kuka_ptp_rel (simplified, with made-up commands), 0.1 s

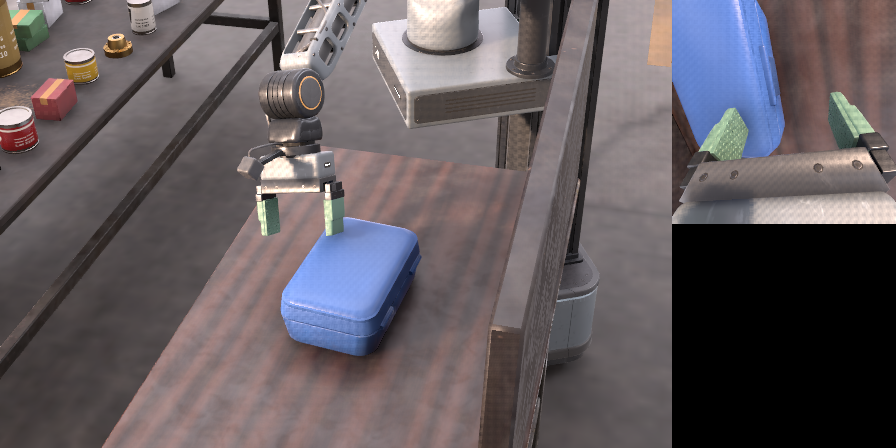R joints -53 59 56 21 42 -14, 433 577 83, 6 47 -88, 82 -53 -23, 94. Torso joints 365. Camera 568 1727 923, -13 -80 -59, -98 19 -4

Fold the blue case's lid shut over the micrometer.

PTP_REL {A1 0.03, A2 -1.30, A3 -0.04, A4 -0.48, A5 1.32, A6 0.62}
GRIP(93.2)
